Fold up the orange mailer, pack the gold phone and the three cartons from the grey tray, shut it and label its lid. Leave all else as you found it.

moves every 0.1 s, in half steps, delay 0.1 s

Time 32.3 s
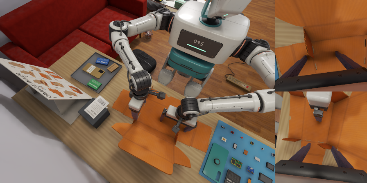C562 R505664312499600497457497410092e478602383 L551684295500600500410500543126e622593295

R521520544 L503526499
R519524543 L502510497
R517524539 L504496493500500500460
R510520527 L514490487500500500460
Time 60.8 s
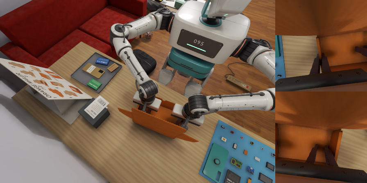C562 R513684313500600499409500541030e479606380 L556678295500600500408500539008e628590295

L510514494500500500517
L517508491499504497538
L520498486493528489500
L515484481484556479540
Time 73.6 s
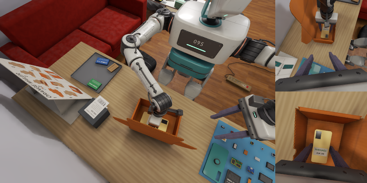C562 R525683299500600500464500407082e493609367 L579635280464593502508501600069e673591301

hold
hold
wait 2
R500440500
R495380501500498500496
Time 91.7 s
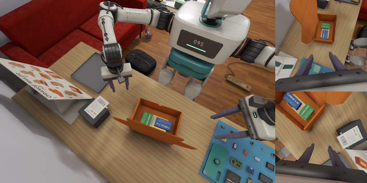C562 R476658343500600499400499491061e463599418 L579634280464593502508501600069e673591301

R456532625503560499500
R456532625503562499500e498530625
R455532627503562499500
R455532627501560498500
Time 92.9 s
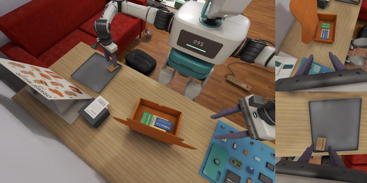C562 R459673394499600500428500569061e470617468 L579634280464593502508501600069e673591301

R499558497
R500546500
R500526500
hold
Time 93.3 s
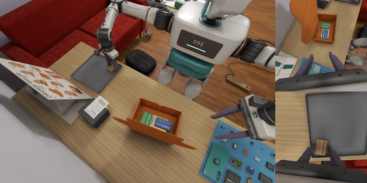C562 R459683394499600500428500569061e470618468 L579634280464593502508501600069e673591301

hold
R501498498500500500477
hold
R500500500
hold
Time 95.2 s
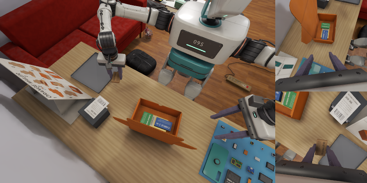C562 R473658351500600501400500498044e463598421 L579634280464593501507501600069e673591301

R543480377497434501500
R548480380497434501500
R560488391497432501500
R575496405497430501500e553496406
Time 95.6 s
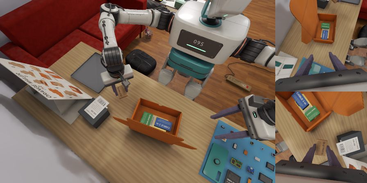C562 R483653325500600501413501450044e472595395 L579634280464593501507501600069e673591301

R593508422497430501500e554500418
R605518433497432501500e553506427
R606534443498442499500e551516435
R597544452498456499500e549520443
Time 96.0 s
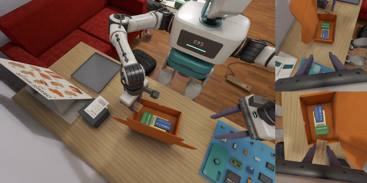C562 R504656308499600500450500413044e484597378 L579634280464593501508501600069e673591301

R560532472498476499500
hold
hold
R497500501
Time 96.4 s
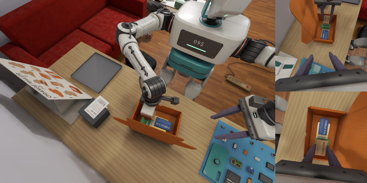C562 R515661303500600500464500407044e488598373 L579634280464593502508501600069e673591301

R500508500
R500542500
R498576499
R498580499
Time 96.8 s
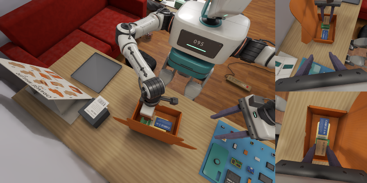C562 R515667303500600500464500407044e487603373 L579634280464593502508501600069e673591301

R500562500500500500515
R500534500500500500512
hold
hold
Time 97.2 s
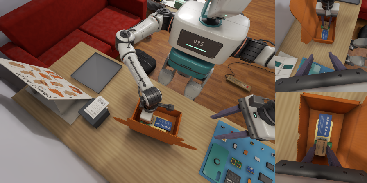C562 R515678303500600500464500407044e487608372 L579634280464593502508501600069e673591301

hold
hold
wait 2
R500448500e504466505 L480496482496508502500
R499398502498500499494 L460492466493516505500
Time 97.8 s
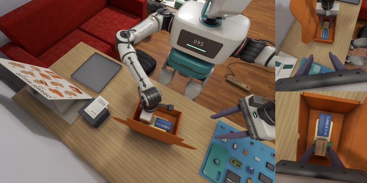C562 R515678303500600500464500407056e487605373 L579634280464593501508502600069e671591301

R492378507496500500500 L454490460493520505500
R483384513491500500478 L452490459490520506500e457488487
R471390523483498497500 L452490459490518506500
R461394533477498496483 L454488460490518506500
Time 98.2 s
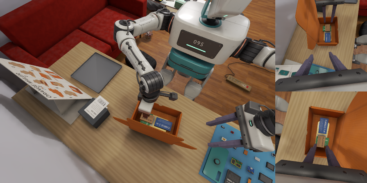C562 R512651305500600494464494407034e483593380 L568632271460592502523508597069e661589297

R454398536474498497500e452464583 L454490460490520506500
R452398535474498497483e460468583 L457490462491518504500
R452398535474498497500e463480580 L474494476495510504500
R455406534477498496500e471486571 L491498492
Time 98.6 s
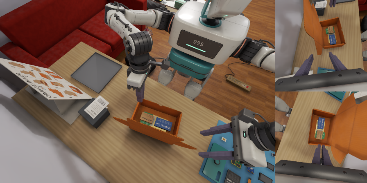C562 R502628313503596474465476409000e473587399 L559630262458591502536515592069e651589295

R474442522486498497500
hold
hold
R501502498
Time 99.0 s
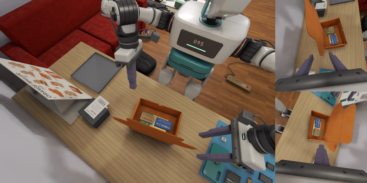C562 R497618317505594465466469412000e471586405 L559630262457590502536515592069e652589295

hold
hold
R487500486 L483540502
R475500474 L468572504500500500460
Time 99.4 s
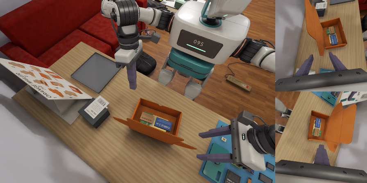C562 R496618316505594465466469411000e471586404 L557633262457590502536516592069e651591295

R473500466 L477556508500500500460
R479498465 L497516514500500500460
R481496464 L508500518e513492505
R481498464 L508500518500500500460
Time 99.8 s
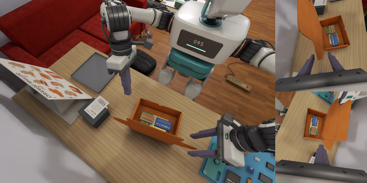C562 R491618308505594466466470411000e474587398 L555640265457590501536516592037e652593294

R481498461 L507500520497500501463
R482496462 L509500521496500500500
R482496462 L508500514492500502500
R489498464 L505502512488500505500
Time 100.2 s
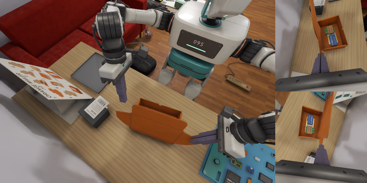C562 R487617300505594466466470411000e479586390 L557640269456590498535519592002e656592295

R530498467e526488475 L505504512485500505500
R575496469e528484475 L505502512485502505500
R595494471e532486472 L502502508491502504500
R595498474e536488470
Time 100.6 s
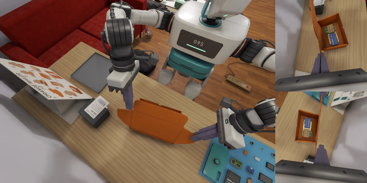C562 R500616293505594466466469411000e485584384 L558641271453588490534529589002e661592296

R595498474e540488470
R597498475
R597498475
R590498480
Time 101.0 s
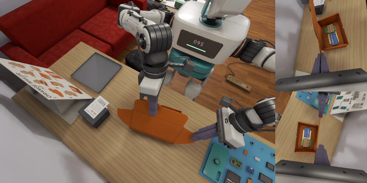C562 R521616287505594465466469411000e495581376 L557641271453588490534528590002e661592296

R560500500
R526504519
R510512531
R512522532e471500523
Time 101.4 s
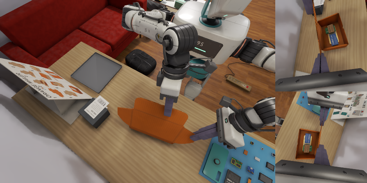C562 R530617289505593465465468412000e495581376 L557641272453587490535529589002e661593296

R511532529
R511542529
R511550529
R511554529
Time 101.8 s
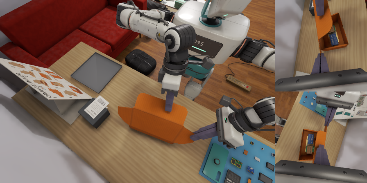C562 R532625296505593464465468412000e490582380 L557641272452587490536529589002e662593296

R510552527
R506550522 L502496497
R500548504
R494542490
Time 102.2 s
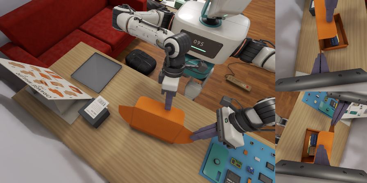C562 R533633299505593464466468412000e486587381 L557641272452587491535529589002e662593296

R492536482e503512490
R491530479
R494520487
L501498498498498499500
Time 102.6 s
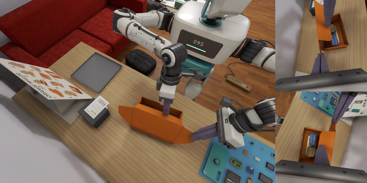C562 R532638295505593465466469412000e486588380 L557641272452587491535528589002e662593296

R497508498
hold
R496504507
R491490548500502500500
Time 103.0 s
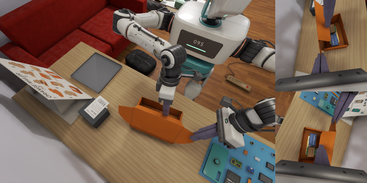C562 R532638296505594465466469411000e486589380 L557641272452587491535529589002e662593296

R479476589500504500514
R450468596500502496510
R422470580500500491521e436510597
R403474565498498487500e441520600
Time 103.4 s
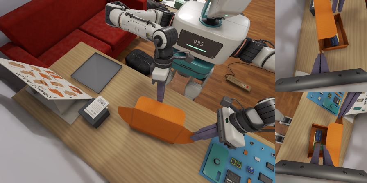C562 R522633314507593464463469412014e474588397 L558641271452587490534528589002e662593296

R396474553498496487518e449530593
R391476537498494487500e464532576
R391482514498494487526e476528553 L500500500
R398492474498496487500
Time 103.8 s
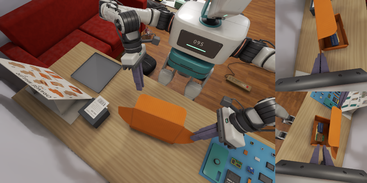C562 R499628322518591462464470412014e465595414 L557641271452587490534529589002e662593296

R409502437495496488527
R430520421496498491500
R452538422497498494494
R485558438
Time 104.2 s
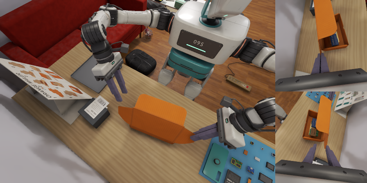C562 R483631308527588461464472411041e467600404 L557641271452587490534529589002e662593296

R509566457497502501460e503522479
R512544475 L500500500
R505516491
hold
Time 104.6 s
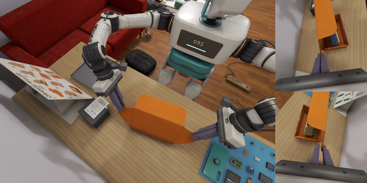C562 R484641302527587460463471412002e467603401 L557641271452587490535529589002e662593296

R502500501
hold
hold
R504502505502524492500 L502500508507476504500
R508502509504548484500 L503502518516452509500
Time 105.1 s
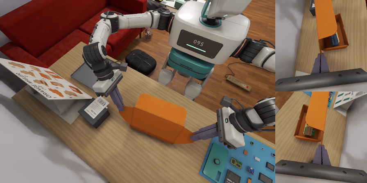C562 R484641302527587459460471413002e466603403 L557641272452587490532528590002e663593297

R512502511505556482500 L500500521518442508500e508482509
R512500507507558483500 L495498518519442506500e493474508
R515500506507560483500 L493500517518442505500e485474505
R518500505506560485500 L490500517516442504500e476472505
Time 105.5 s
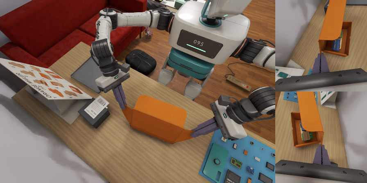C562 R487641304519586453424483437002e465602408 L558641275453586480489517598002e663588298

R520500505504560489500e502476508 L488500521513442505500e469466505
R521500503501560489500e505474503 L486500520510440506500
R524500502501560489500e508474493 L484498521509440505500
R524502502500560491500e514476480 L482498520509442505500
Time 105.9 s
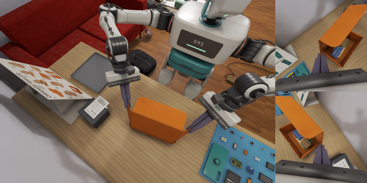C562 R492641305504586449403492478002e466597409 L555641279461586467446508584002e655580300

R523502499500560491500e518472473 L481500517509442505500
R524502498499558493500 L481500517506442506500
R524502498494558494500 L481502517502442508500
R524508502488554498500 L485508519493448512500
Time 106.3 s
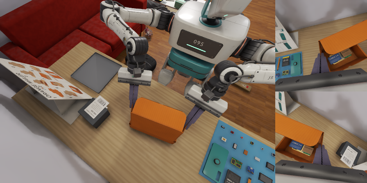C562 R497641305487586451403498523002e470591402 L551641283475586455415503552002e639573303

R519522515468536507500 L498520529476466518500
R514536531453516517500 L510532535458484522500
R510542538449504521500e479526532 L516538537450496522500e440480528
R507544532453500522500e485532514 L515542530452500519520
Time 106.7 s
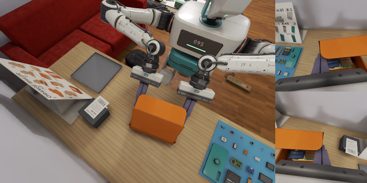C562 R502646309470568433410502543002e468594406 L550647290475568431406498533002e627568308

R506532522469500514500e492530498 L511530520470500513500
R501514510488502505500 L506512510490500506500
R499504502
hold
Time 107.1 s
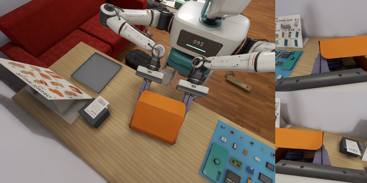C562 R503651313465551421409503542002e466598406 L552651293469551420406498534008e618568311

hold
hold
L513484517503504495500
L531460538505508487500
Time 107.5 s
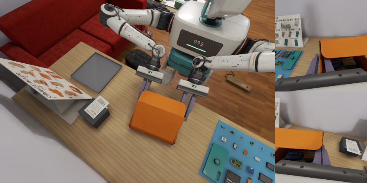C562 R503651313465551421409503542002e466598406 L553651293469552420406498534022e620567311

L548448529510518474500
L556450502519528458509
L545452489522538450500
L520454489520548449519
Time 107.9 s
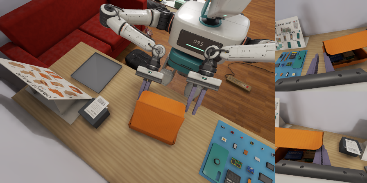C562 R503651313465551421409503542002e466598406 L563640297471567431415515550022e645563312

L501456489517552450500
L493458489514554451528
L484462491513556452500
L477466496512558454505
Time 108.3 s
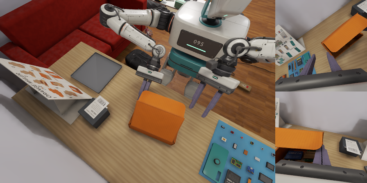C562 R503651313465551421409503542002e466598406 L563630295477585452451532581050e651566310

L459480504510560458500e437498494
L435496513509564464503e415502495
L418506518509566468500e401512492
L415514520510564471496e394520497
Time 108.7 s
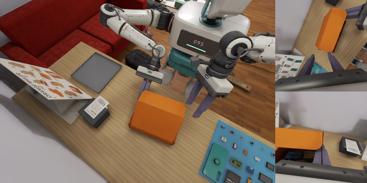C562 R503651313465551421409503542002e466598406 L552627297486594469504532595058e633567308

L422534520517550475500e396532496
R500502500500500500520 L436558516524530482500e408548491
L458552508522512490506e439540493
L483524502
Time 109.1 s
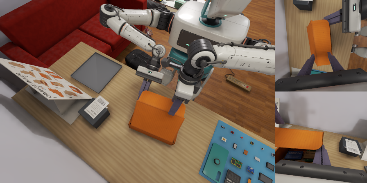C562 R503651313465551421409503542002e466598406 L537636301496599488538513592054e614575307

hold
hold
hold
L500504500
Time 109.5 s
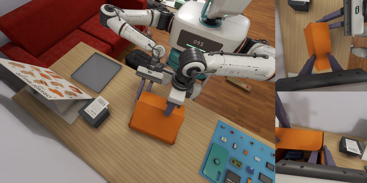C562 R503652313465551421409503542022e466598406 L536637301496599489538511592054e613575307

R500484516506500497500
R499466546515500495500
R477456561526498492500 L500506500500500500500
R448462555541496484500
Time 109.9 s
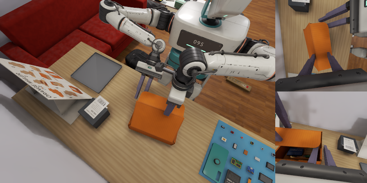C562 R501646321467560427409501542022e465594416 L535637302496599490538511592054e613576307

R435470550551496479500
R434468547554496478500
R451476537539496483500
R481490517518498492500
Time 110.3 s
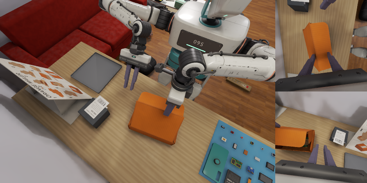C562 R488639331480585452408500539022e465591428 L535637301496599490538511592054e613576307

R495502504
hold
hold
hold
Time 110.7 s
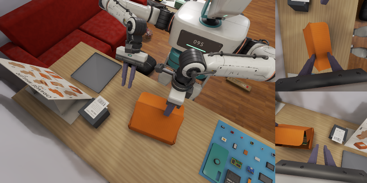C562 R488639331480587454408500539022e465591428 L535637301496599490538511592054e613576307

hold
R500502500
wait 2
R497502501500496504505e502494504 L500504500501500498504
R485510510505480524500 L495518497506498497500
R472516516510464543504 L491536495509494496500
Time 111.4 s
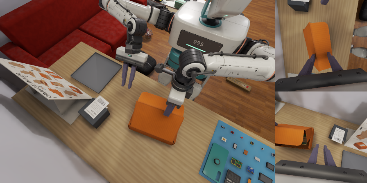C562 R487640332479586454407496536022e465590428 L535638301496599491538510592054e612577307

R464520519512456551500 L494554499489496503500
R464520519511456553504 L499560506464498514500
R464520519511456553500 L505560512456500516500e524472507
R465520517513456554504 L505554512462502515496e507472516
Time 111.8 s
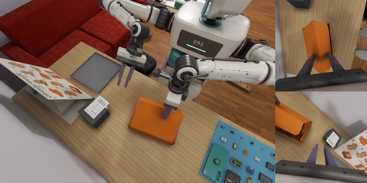C562 R480644336462579451409458503026e464593432 L535648302491597476534525590058e615575307

R464520514511456553500 L503544511473502510500
R464522511511456553500 L504534509487500506490
R461526508510458554500e495532541 L504526509505500499500
R459532500506460554500e498538540 L504524509524500491500
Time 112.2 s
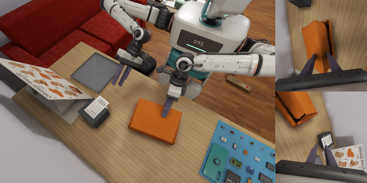C562 R472649339450565443438427471030e463599440 L535657304484590460532543584050e614574308

R452548475497472546500e491550520 L503522506537500484500
R449558457488484537505e489556487 L503522506542500483500
R468542468490492522500 L503524506544500484500
L503520506541500484503
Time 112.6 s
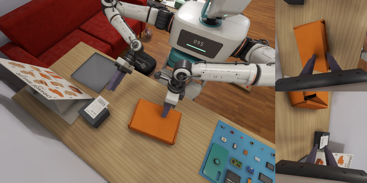C562 R462660333444547432471411464030e461609441 L536661306495599485535516592048e612583303

R499498497 L502516504538500485500
R498498499498500499505 L501514503535500488500
R498500499500500500505 L499510502522500494500
R500500500501500498505
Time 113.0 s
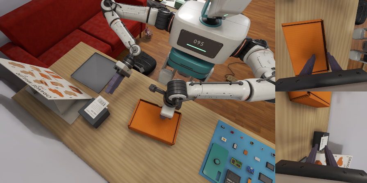C562 R461660333444545430472410465030e461609441 L536664306505599512535488593051e608591301

R500500500501500498505
R498500499500500500497
hold
hold
